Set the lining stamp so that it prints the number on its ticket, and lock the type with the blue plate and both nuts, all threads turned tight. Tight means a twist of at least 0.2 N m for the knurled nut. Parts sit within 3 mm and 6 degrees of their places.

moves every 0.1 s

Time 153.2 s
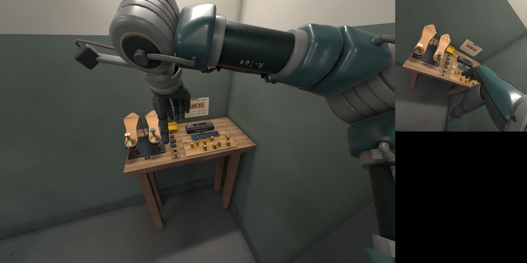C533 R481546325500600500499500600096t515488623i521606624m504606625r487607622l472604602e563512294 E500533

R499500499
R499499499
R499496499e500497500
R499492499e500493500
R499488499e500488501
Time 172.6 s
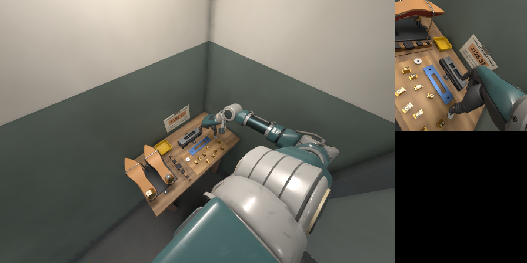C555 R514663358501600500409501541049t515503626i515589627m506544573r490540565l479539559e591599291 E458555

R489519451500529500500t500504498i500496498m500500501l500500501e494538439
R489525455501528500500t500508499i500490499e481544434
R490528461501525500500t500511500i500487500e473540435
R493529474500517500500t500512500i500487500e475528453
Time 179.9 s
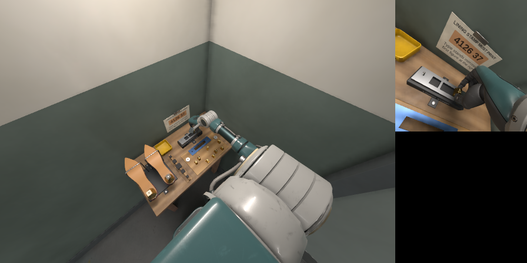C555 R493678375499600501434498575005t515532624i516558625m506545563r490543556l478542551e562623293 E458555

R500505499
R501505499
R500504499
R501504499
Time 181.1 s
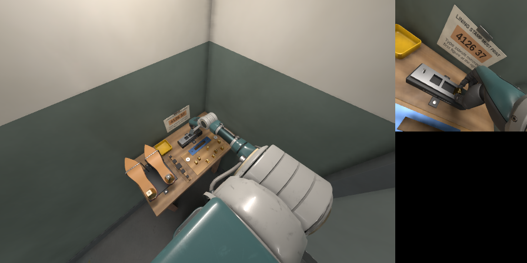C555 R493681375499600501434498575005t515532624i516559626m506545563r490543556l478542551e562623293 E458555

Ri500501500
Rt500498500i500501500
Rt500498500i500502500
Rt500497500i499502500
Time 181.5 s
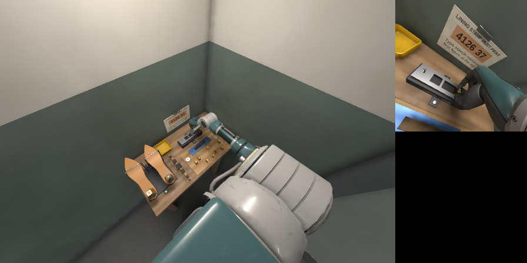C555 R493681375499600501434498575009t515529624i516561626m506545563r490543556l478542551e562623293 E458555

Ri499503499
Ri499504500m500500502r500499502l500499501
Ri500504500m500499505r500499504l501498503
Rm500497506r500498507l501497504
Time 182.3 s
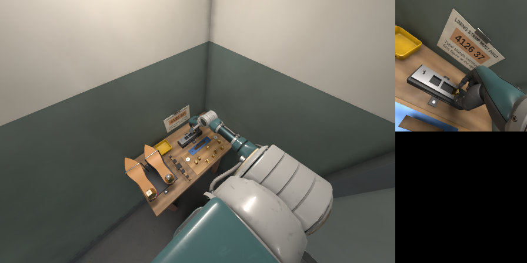C555 R493678375500600500433500574013t515527624i515566625m507544572r490540564l478539558e562622294 E458555

R506485493500486500500m500500502r500500502l500500502e516487508
R510491489500476500500m500500502e523481511
R513496487500468500500e524477515
R515498486500464500500e519477517
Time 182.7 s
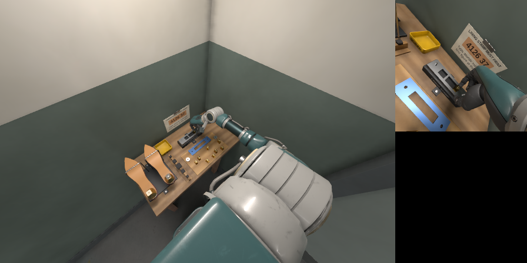C555 R497675371500600500411500546013t515527624i515566625m507544574r490541566l478539560e570615299 E458555

R515499485500462500500
R515500484500461500500
R515499484500461501500
R515499483499461500500
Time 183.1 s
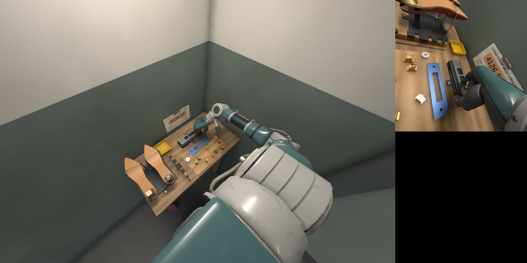C555 R504675364500600500400500492013t515527624i515566625m507544574r490541566l478539560e573608304 E458555

R515499484500461500500
R515499484500461500500
R516500484500461500500
R516499484500461499500
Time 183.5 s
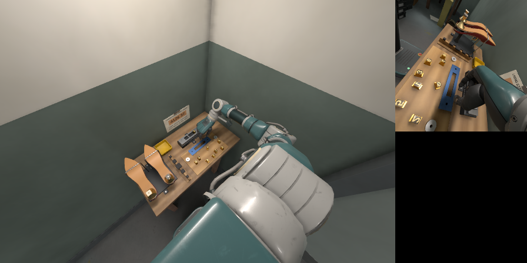C555 R510675358499600500420500441013t515527624i515566625m507544574r490541566l478539560e571605310 E458555

R516500484500461499500
R515499484500461499500
R515500484500461499500
R515499484500461500500
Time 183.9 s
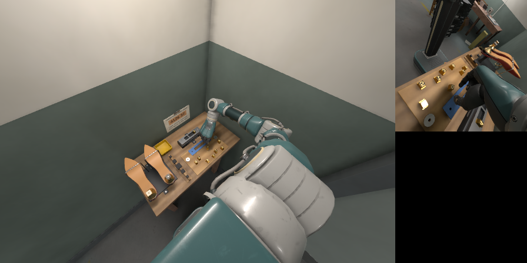C555 R516675352500600500463500407013t515527624i515566625m507544574r490541566l478539560e568603314 E458555

R515499484500462500500
R515499484500462499500
R515500484500461499500
R515500484500461499500e504488507
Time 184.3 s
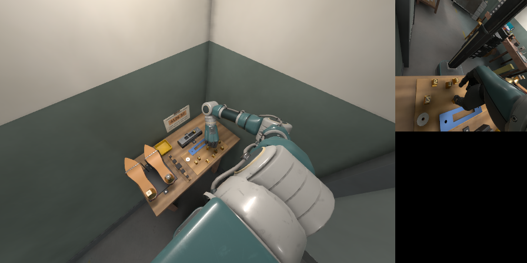C555 R523675346500600500518500402013t515527624i515566625m507544574r490541566l478539560e568601316 E458555

R514500485500464499500e506484508
R513501487500469500500
R509506489499477500500
R505512493500487500500
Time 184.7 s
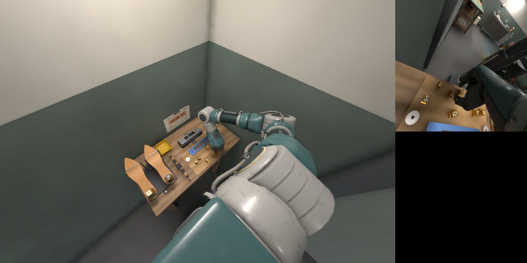C555 R527677342500600500555500417013t515527624i515566625m507544574r490541566l478539560e570596319 E458555

R501513496500495500500
R501511498
R500507499
R500503499
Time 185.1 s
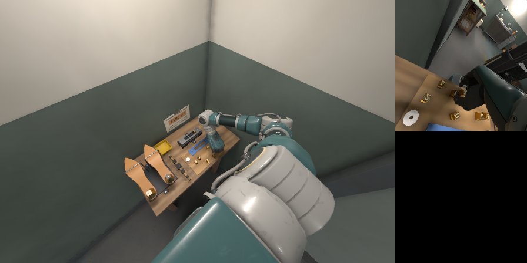C555 R528681341500600500557500418013t515527624i515566625m507544574r490541566l478539560e569598318 E458555

hold
hold
R500499498500499500500
R500500497
R500503497501499499500
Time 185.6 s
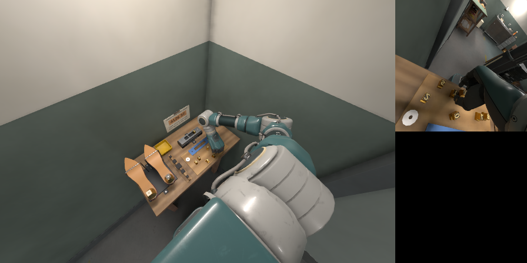C555 R528681341500600500558500418013t515527624i515566625m507544574r490541566l478539560e569598318 E458555

R501506497501499499500
R500509497500499500500
R500511498
R500509499
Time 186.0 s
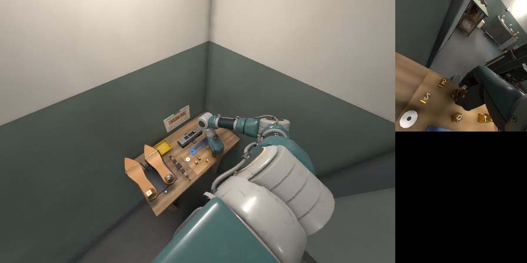C555 R528685341500600500559500419013t515527624i515566625m507544574r490541566l478539560e568600317 E458555

R500506499t500502500i500497500
Rt500504500i500495500
Ri500495500
Rt500504500i500495500
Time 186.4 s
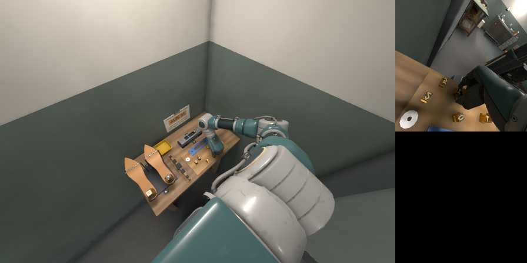C555 R528686341500600500559500419007t515531624i515562626m507544574r490541566l478539560e567601317 E458555

Rt500503500i501495500
Rt500503500i501494500
R500500499t500503499i500496498
Rt501507498i501492497m500500498r500500498l501500498
R500499499t501511497i502490496m500500497r500500497
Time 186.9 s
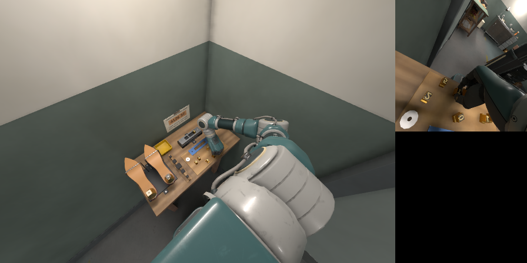C555 R528686341500600500559500419005t515532624i516559625m507544573r490541565l478539559e567601317 E458555

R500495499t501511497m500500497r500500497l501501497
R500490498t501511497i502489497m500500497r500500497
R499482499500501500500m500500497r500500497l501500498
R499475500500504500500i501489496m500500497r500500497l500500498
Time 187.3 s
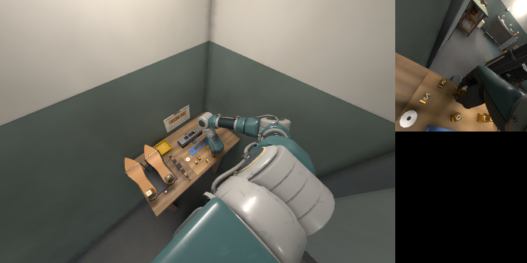C555 R528683341500600500558500419004t515532624i516558626m507544569r490541561l479540556e569599317 E458555

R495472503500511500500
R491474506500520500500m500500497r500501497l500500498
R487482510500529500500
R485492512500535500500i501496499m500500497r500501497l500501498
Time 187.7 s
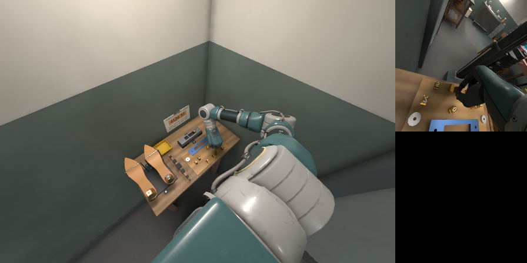C555 R525673344500600500535500406000t516539622i517551623m507544566r490541558l479540553e570596319 E458555

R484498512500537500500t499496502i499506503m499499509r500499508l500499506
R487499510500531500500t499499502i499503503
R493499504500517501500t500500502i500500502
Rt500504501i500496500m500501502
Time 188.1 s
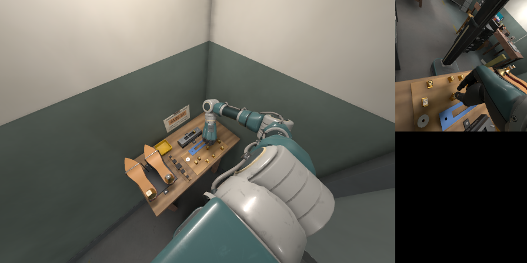C555 R519672348500600499494499400000t515537624i516555626m506543574r490540566l478539559e569598318 E458555

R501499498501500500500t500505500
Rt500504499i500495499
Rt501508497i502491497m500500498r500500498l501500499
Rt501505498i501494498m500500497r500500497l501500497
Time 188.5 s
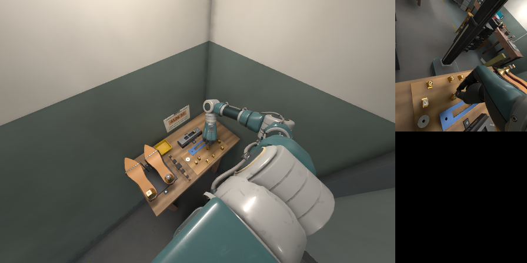C555 R520672348500600500494500400000t515540625i517551626m506544574r490540566l479539559e569598318 E458555

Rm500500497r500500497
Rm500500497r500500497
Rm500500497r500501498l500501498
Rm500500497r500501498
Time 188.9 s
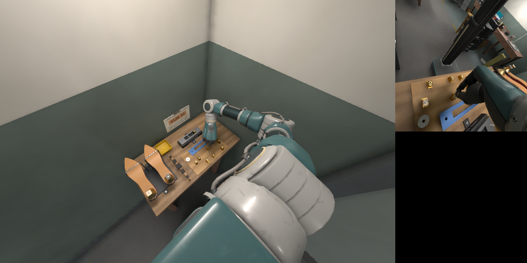C555 R520672348500600500494500400000t515540624i517551625m506544570r490540562l479539556e569598318 E458555

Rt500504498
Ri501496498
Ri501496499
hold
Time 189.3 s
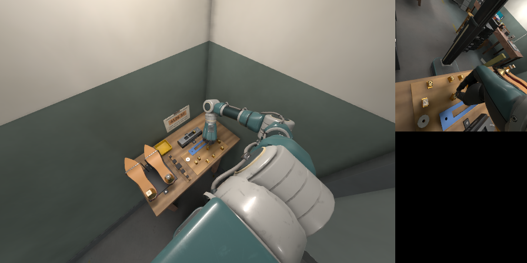C555 R520672348500600500494500400000t515540624i517551625m506544568r490541561l479540555e569598318 E458555

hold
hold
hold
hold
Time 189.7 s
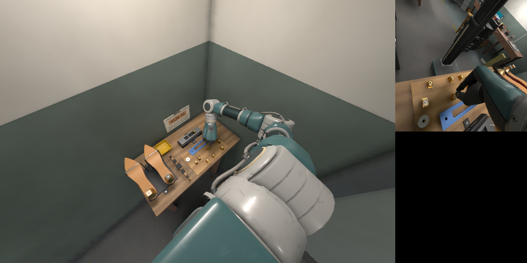C555 R520672348500600500494500400000t515540624i517551625m506544568r490541561l479540555e569598318 E458555

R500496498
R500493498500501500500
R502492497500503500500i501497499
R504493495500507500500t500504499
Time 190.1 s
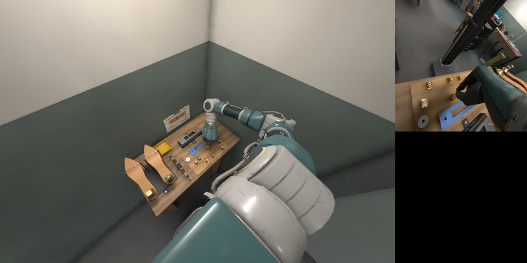C555 R520670347500600500493500400000t515540624i517551625m506544568r490541561l479540555e571597318 E458555

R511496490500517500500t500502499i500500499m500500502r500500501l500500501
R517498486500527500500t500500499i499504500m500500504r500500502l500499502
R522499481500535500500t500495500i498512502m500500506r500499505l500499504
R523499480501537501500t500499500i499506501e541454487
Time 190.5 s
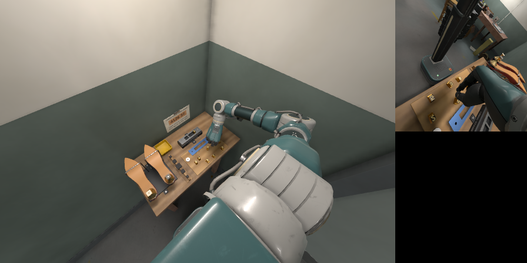C555 R526669342501600500459500409000t514537624i517552626m506544572r490540563l478539557e583590312 E458555

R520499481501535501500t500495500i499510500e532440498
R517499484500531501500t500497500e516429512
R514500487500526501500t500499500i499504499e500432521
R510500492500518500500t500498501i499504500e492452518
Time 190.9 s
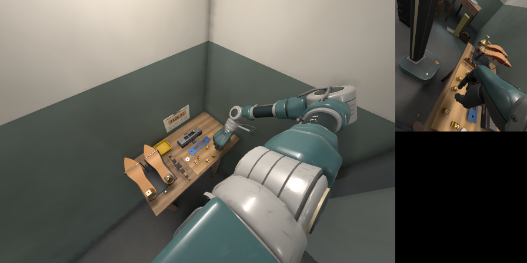C555 R533669336500600500424500436004t514533624i516560626m506544574r490540566l478539559e590562316 E458555

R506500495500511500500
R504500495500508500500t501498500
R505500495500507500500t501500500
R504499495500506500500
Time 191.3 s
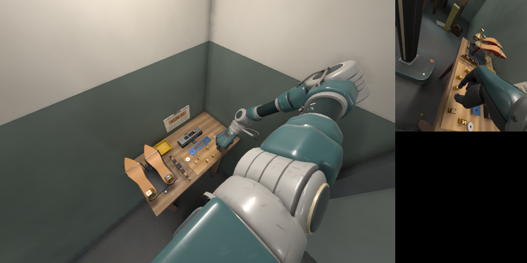C555 R536669334500600500415500447006t515532624i515562626m506544574r490540566l478539559e587553320 E458555

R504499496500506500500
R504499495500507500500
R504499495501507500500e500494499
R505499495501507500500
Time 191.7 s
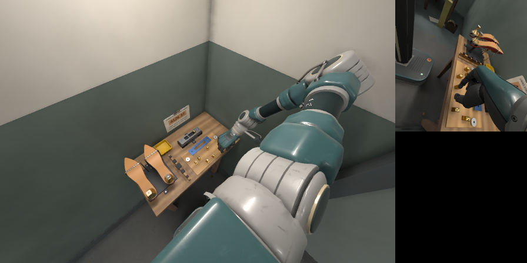C555 R538670333500600500411500455006t515532625i515562626m506544574r490540566l478539559e585549321 E458555

R505499496500507500500
R505500496500507500500
R504499496500507500500t500498500i500502500
R504499495500506500500
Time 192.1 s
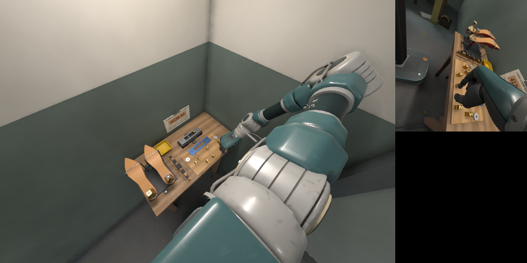C555 R540670332500600500407500464007t515532625i516562626m506544574r490540566l478539559e588549319 E458555

R504499495500506500500
R504500495500506500500
R503500496500506500500
R503500496500506500500
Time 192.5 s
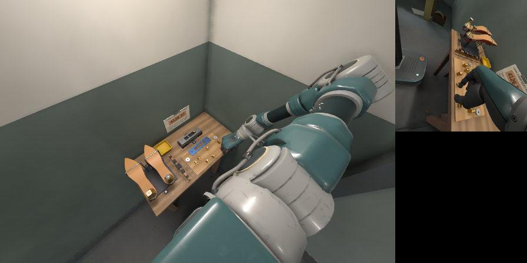C555 R541670331500600500404500472009t515530625i516564626m506544574r490540566l478539559e591549316 E458555

R503499496500506500500
R503499495500506500500
R504500495500506500500
R503500496500506500500
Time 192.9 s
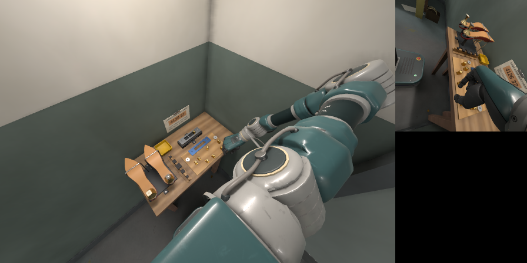C555 R543670329500600500402500481009t515530625i516564626m506544574r490540566l478539559e594550312 E458555

R503500496500506500500
R503499496500506500500
R503499496500506500500
R506499493501511500500t500499500i499502500
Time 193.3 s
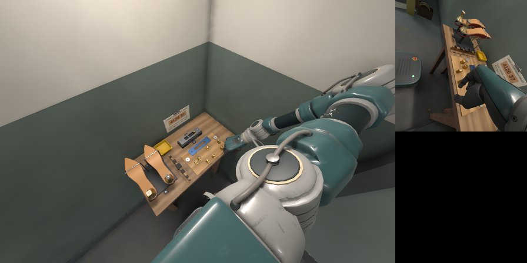C555 R544670328500600500401500489009t515530625i516564626m506544574r490540566l478539559e597550308 E458555

R513500489501520500500
R517499484500528500500
R519499481500532500500t500498500i500503500e526510445
R518500482500531500500t500499500i500501500e523511443
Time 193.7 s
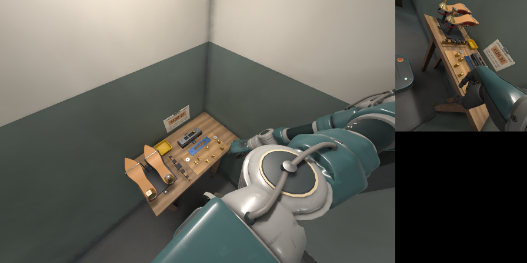C555 R550670323500600500403500524011t515529625i515565626m506544575r490540566l478539559e606552291 E458555

R513500487500523501500t500498500i500502500
R507499493500513500500
R502500498500505500500
R499500501
